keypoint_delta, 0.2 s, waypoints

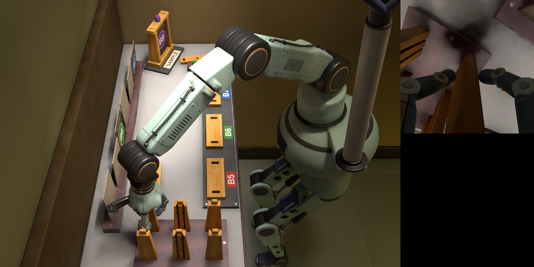R -148 1009 582, 0 100 0, -1 0 100, 35, tips 0 -25 147, 22 13 147, -22 13 147. Base. Camera 1095, 0 75 66, 100 1 0

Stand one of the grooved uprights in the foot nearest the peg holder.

R500500500500500511500500488t500506500i495497500m505497500 B500500500
